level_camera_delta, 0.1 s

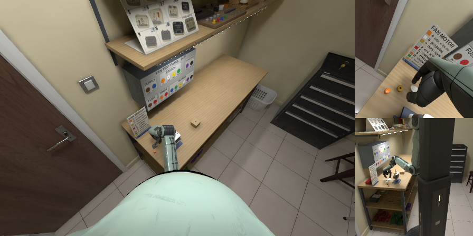R -145 852 470, 4 100 2, -70 1 71, 16, tips 19 32 149, 21 80 150, 8 52 89, -13 48 80. Base. Head 5 52. Camera 956, 0 79 61, 100 0 0

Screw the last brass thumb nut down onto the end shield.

R494535501499496504501t500500500i500500500m500500500r500500499 B500500500 E501500
